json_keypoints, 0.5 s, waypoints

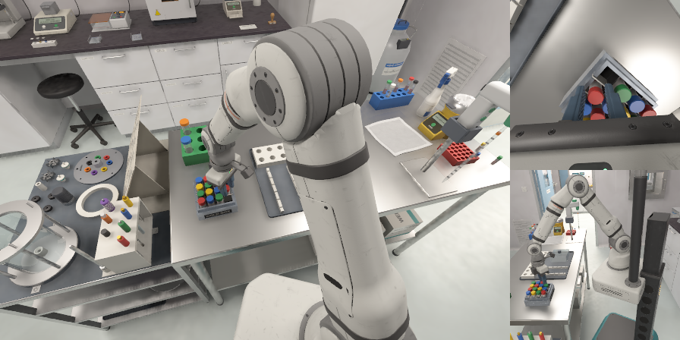R 394 351 79, 0 0 -100, -96 29 0, 28. Base. Head 13 51. Camera -2 168 699, 61 14 -78, 22 -97 0
{"arm": {"points": [393.2, 351.0, 198.7, 416.6, 343.6, 78.8, 370.5, 357.6, 78.6]}, "base": [0.0, 0.0, 0.000], "head": [0.227, 0.890]}

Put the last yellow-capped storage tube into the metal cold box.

{"arm": {"points": [456.0, 297.4, 225.7, 483.3, 288.7, 105.8, 429.5, 305.0, 105.6]}, "base": [1.1, 0.0, 0.000]}
